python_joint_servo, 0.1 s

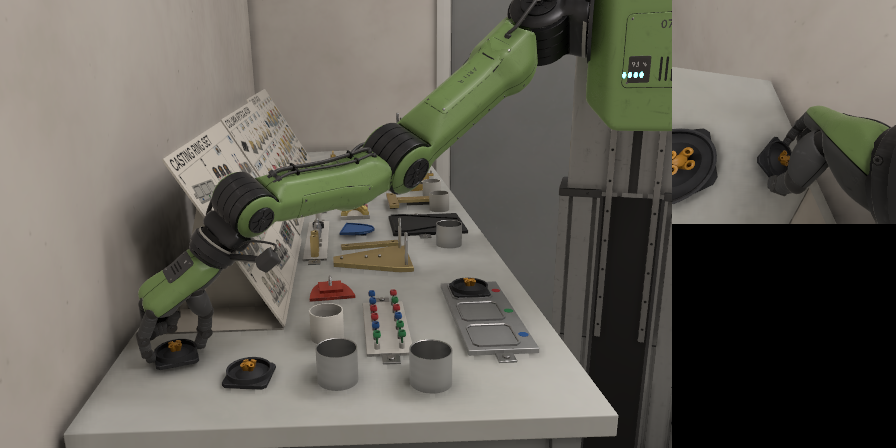R joints 42 33 45 -60 15, 600 -572 20, -16 -22 -96, 80 -60 0, 34, tips 15 13 124, 15 79 125, 6 43 71, -10 40 63. Torso joints 726. Base. Camera 1187 -58 406, -87 -39 -28, -40 92 -4
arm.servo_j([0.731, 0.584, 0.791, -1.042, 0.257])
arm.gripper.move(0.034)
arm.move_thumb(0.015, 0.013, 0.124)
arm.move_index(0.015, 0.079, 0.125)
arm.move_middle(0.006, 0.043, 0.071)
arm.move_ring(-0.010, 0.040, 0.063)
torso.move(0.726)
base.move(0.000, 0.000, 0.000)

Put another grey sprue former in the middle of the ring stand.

arm.servo_j([0.734, 0.593, 0.845, -1.103, 0.254])
arm.gripper.move(0.018)
arm.move_thumb(0.016, 0.023, 0.123)
arm.move_index(0.016, 0.069, 0.124)
arm.move_middle(0.006, 0.044, 0.069)
arm.move_ring(-0.010, 0.040, 0.060)
